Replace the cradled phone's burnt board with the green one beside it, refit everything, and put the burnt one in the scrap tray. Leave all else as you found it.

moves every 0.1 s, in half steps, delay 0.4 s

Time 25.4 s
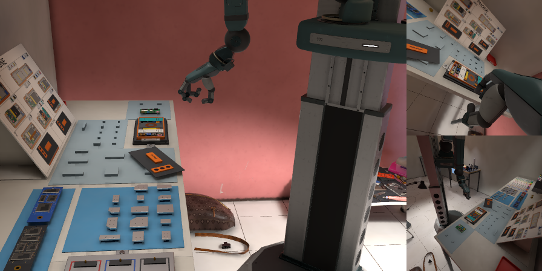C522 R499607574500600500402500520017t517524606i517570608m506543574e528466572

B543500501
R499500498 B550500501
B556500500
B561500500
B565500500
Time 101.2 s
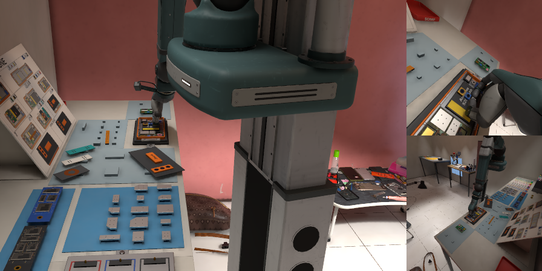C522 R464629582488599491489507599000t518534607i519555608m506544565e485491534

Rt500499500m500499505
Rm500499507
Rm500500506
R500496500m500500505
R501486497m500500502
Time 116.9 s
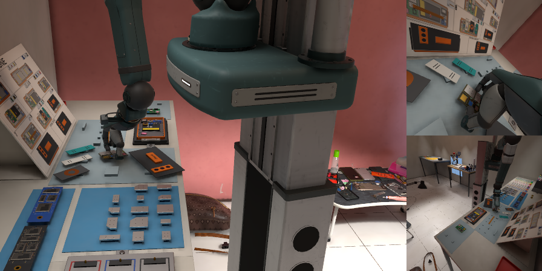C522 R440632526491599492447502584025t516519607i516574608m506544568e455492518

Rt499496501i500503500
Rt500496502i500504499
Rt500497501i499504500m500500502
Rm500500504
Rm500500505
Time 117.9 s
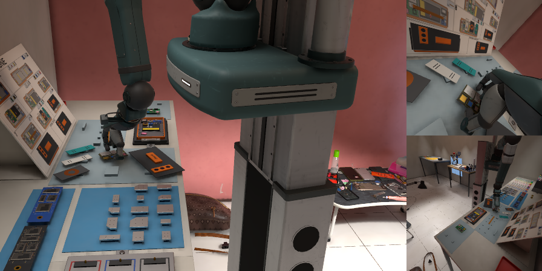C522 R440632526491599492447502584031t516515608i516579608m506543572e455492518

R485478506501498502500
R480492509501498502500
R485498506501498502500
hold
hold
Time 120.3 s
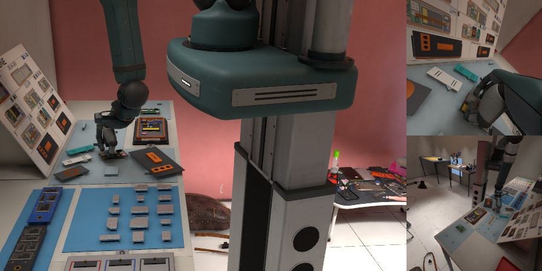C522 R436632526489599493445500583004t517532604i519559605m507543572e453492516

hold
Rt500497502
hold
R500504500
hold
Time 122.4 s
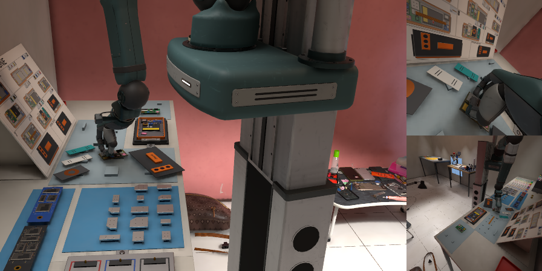C522 R436632526489599493445500583000t518539605i518563608m507543574e453492516

hold
Rt500500501
Rt500496501
Rt499498500i500498499m500500499
Rt500500499i501496498m500500497
Rt500502499i501495498
Rm500500497
Rt500502500m500500497
Rt500502500i500497499m500500497
Rm500500497
Rt500502500i500498500m500500497
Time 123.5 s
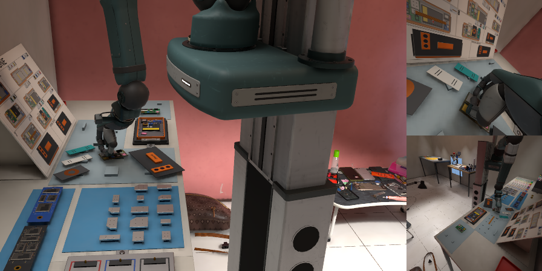C522 R436632527489599493445500583000t518540604i519559606m507544571e453492516

Rt500502500i500498500m500500497
Rt500502500i500498500m500500497
Rt500502500i500498500m500500497
Ri500498500m500501498
Rt500502500i500498500
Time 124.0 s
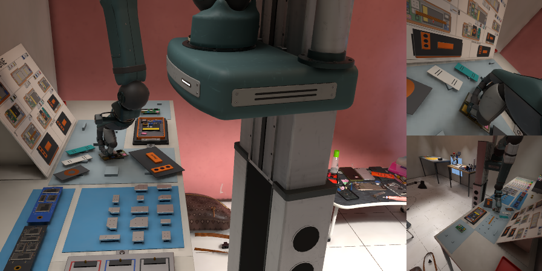C522 R436632526489599493445500583000t518542604i519556605m507544567e453492516

Rt499501502i500497502m499500511
hold
R499502498i500497501
Rt500500499i500499500
Rt501503498i501497498m500500499
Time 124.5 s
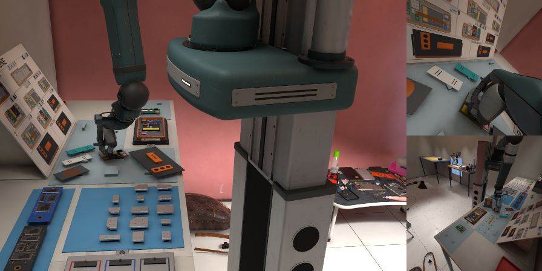C522 R435632527489599493445500583000t518543605i519555607m507544566e453492516

R500500500t501505497i501495497m500500497
hold
Rm500500497
Rm500500497
hold
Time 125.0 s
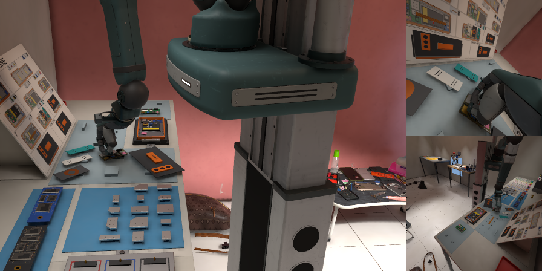C522 R435631526489599493445500583000t518543605i519554608m506544573e453492516

Rt500501499i500499498m501500500
Rt500493501i499506500m500500502
Rt500487502i499510500m500499504
Rt500487502i499510501
Rt500490502m500500502
Rt500493501m500501502
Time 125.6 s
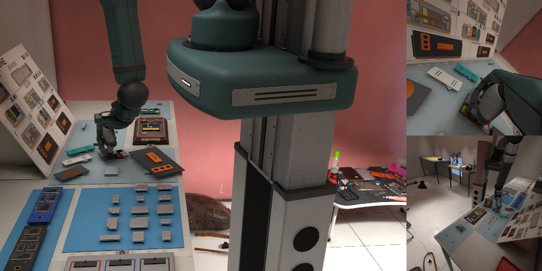C522 R435631527489599493445500583000t518542605i519554607m507544569e453492516

Rt500495500
R500500500
R501494502
R504484503501502502500t499500500
R507476505t500502500
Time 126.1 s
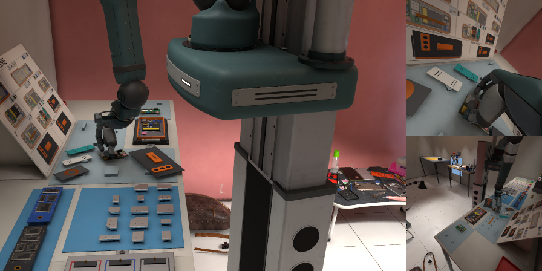C522 R435631527489599493445500583011t518528607i518565608m506543574e453492516

R508474507500504500500t500503500
R506482506
hold
hold
hold
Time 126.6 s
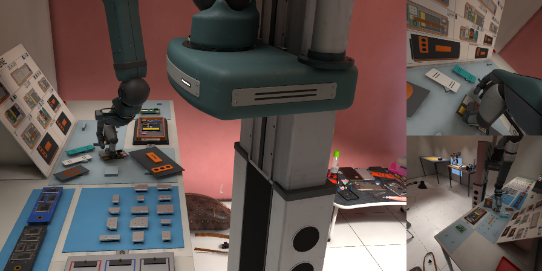C522 R436628527489599493446500584012t517527607i518565608m506544574e455487516

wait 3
R497508495502496499500
R495514491501494497500
R494520489501494497500
R495524491502494499500
R497520495502496499500
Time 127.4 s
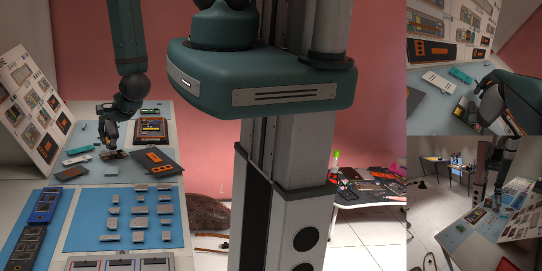C522 R437626528489599493446500584011t518529607i518565608m506544574e455487516

R499514498
hold
hold
hold
hold
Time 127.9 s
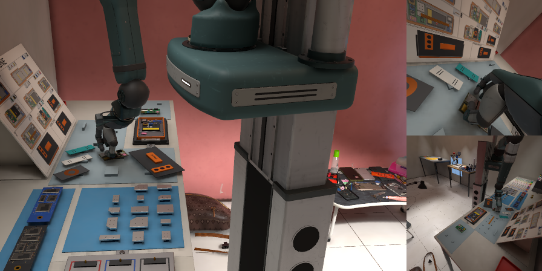C522 R436631526491599494442500582011t518529606i518565608m506544574e453492516

R500504500t500499502
Rt500498502
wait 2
Rt499503502i500495500
Rt500503501
Rt500503501i501495500
Rt500502501i500499500
hold
Rt500501501
Rt500501501
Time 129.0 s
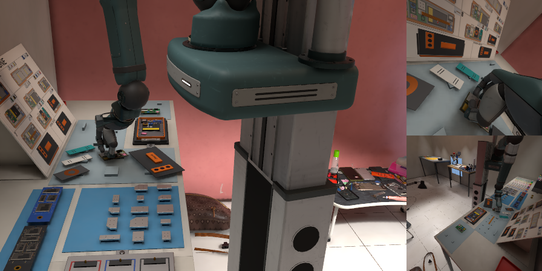C522 R436632526491599494442500582004t518533605i518561608m506544574e453492516

hold
Rt500501501
Rt500501502
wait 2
Rt500497501i501497499
Rt500498500i501495498m500500498
Rt500501499i501494497m500500497
Rm500500497
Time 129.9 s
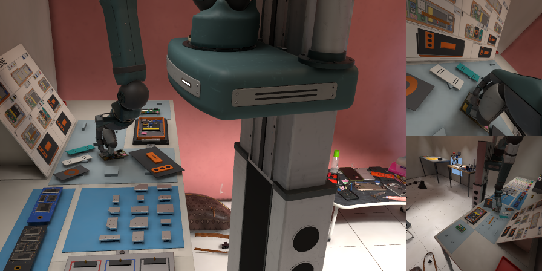C522 R436632526491599494442500582000t518539605i518561608m506544574e453492516

R501502497t500502499i501495497m500500497
Ri501495498m500500497
Rt500501500m500500497
Rt500501501m500500497
Ri500499500m500500497
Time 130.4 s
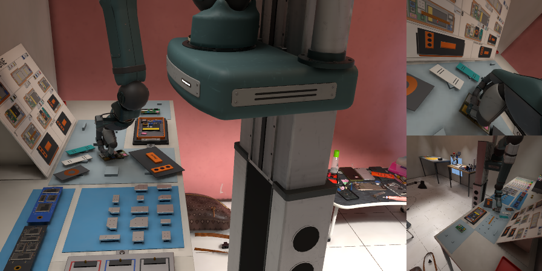C522 R436632526491599494442500582000t518540603i519558607m506544571e453492516

Rt500501501
Rt500498501i500502501m500500501
Rt500492503i499507502m500500502
Rt499488504i498510502m500500507
Rt499488504
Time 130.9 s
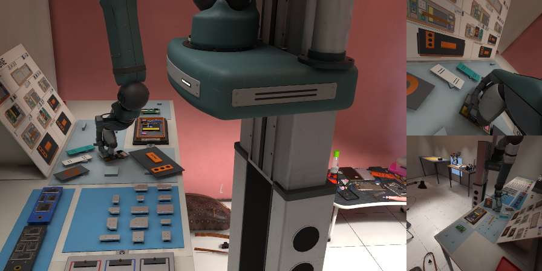C522 R436632526491599494442500582000t518541604i519554606m507544566e453492516

Rt499489504m500500505
Rt500491502
Rt500492502
R502504499
R503494501t499495501
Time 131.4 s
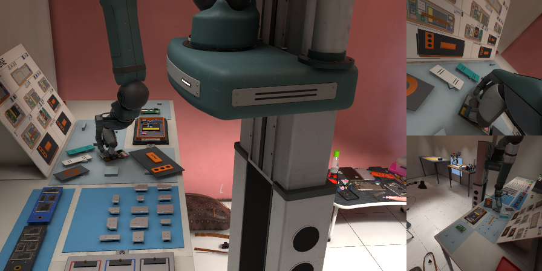C522 R436631526491599494442500582007t518532606i518564608m507544573e453492516

R504484503500502500500t499497501
R506476506t499501500
R506474508500502500500t500504500
R506482506500502500500
R502492504t500503500
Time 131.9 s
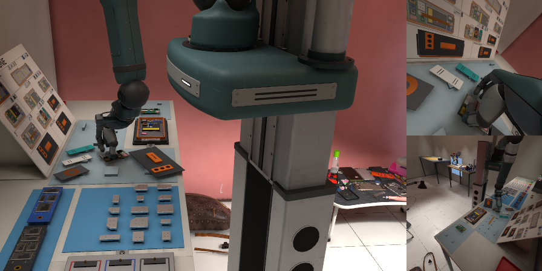C522 R436630526491599494443500582015t517524607i517565608m507544574e453490516

hold
hold
hold
hold
hold
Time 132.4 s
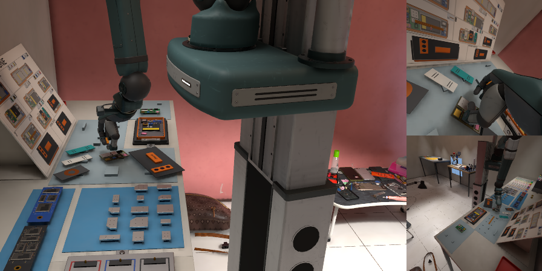C522 R437626527491599494444500583010t517529607i517565608m507544574e455486516

R499508494502496499500
R499514489503492496500
R497520486504488495500
R495522487504488495500
R497520490
R498514496
R499508498
hold
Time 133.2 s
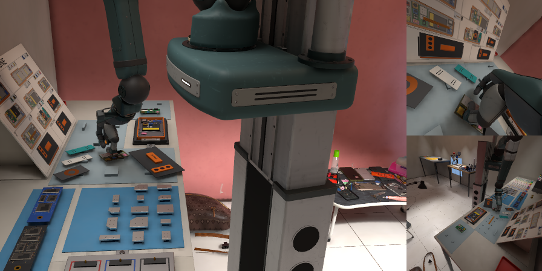C522 R437629525494600496439500579010t517529607i517565608m507544574e453490515

hold
hold
Rt501504500i501495500
hold
Rt500499499i500499499
R500502500t500502498i500498498
